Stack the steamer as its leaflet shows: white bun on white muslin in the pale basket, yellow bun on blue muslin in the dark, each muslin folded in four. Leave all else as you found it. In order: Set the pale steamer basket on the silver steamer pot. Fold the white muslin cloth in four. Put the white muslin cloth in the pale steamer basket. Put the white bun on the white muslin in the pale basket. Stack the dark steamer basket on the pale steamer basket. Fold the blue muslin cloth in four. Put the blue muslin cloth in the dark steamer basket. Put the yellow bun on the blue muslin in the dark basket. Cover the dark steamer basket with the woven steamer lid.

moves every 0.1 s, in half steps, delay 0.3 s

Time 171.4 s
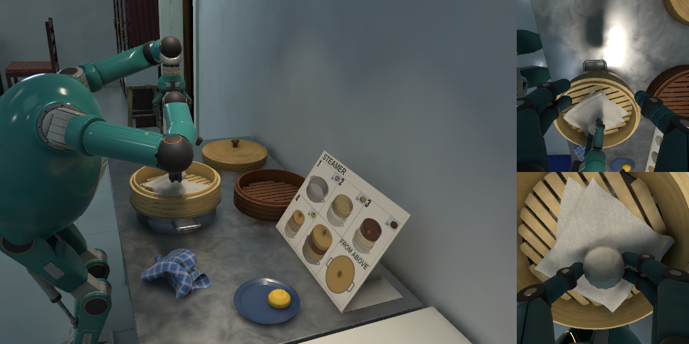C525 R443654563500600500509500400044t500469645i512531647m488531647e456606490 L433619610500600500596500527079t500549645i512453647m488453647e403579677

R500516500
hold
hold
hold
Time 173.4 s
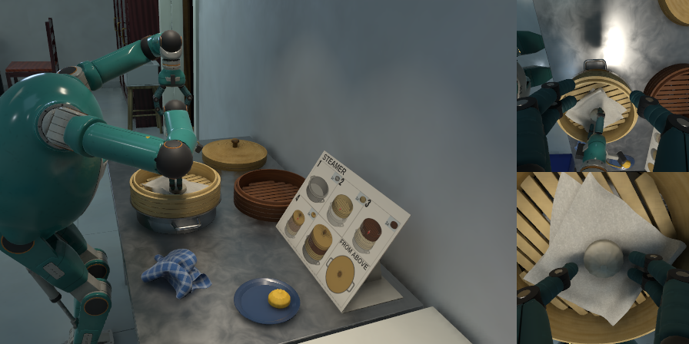C525 R443660563500600500509500400062t500460645i512539647m488539647e455609489 L433615611500600500596500527067t500543646i512458647m488459647e401574676

R502482501501500498500t500515497i500489498m500489498 L567550588506548487500t500493499i500506499m500506499
R503490503t500503500i500497500m500497500 L567556588509548486500t500483496i500514497m500514497
R518492516499498496500t500496501i500502501m500501501 L565554586511546487500t500496500i500503500m500503500
R539492535501496492500 L563552585511546487500t500504501i500498501m500497501
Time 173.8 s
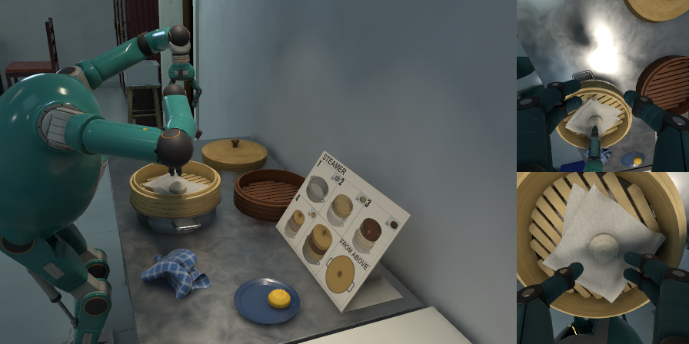C525 R443648563501600500508500400047t500468645i512533646m488533646e456602490 L443613624507600502600493502051t500535645i512466647m488467646e397572681

R564494558504496489500t500495501 L556548576510540488500
R583498575503494484500i500501500 L547540563509534490500
R590500579504494482500m500501500 L542534553509530490500
R590502581504494482500 L540534552511528493500
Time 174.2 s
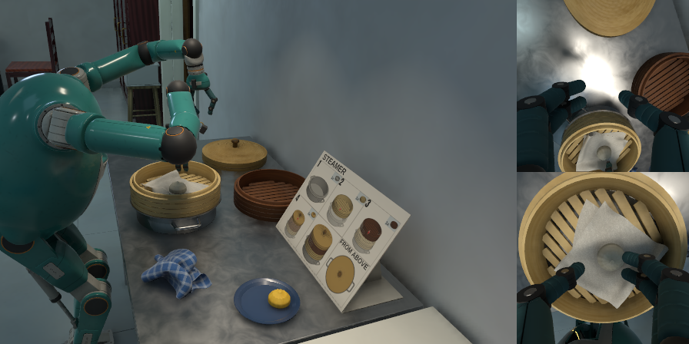C525 R449646569505600501510501401047t500468645i512532647m488531647e457602494 L457625643517598505593485467043t500530645i512470646m488470646e394582689

R592502581504494480500 L539534554511528493500
R592500581504494480500 L540534552509528492500
R592500581504494480500 L540534552511528493500
R592502581504494480500 L541534555511528493500
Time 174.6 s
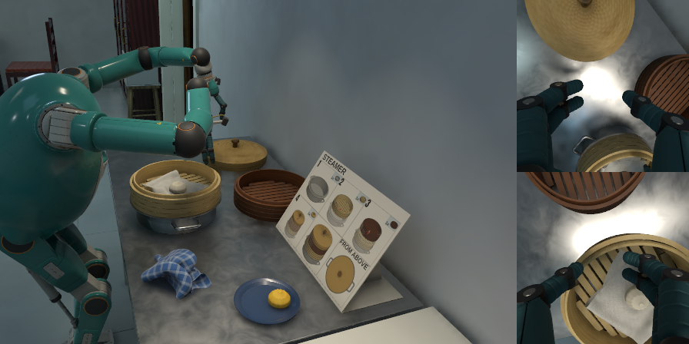C525 R469646586517599504515501401048t500467646i512532647m488532647e461604509 L467633655524597507582484446048t500533645i512468647m488468646e392587692

R590508579504494480500 L547540563513532492500
R589516578504494482500 L555546572516538490500
R584524573504494482500 L561552580519542491500
R578530566504494482500 L562552583522542490500
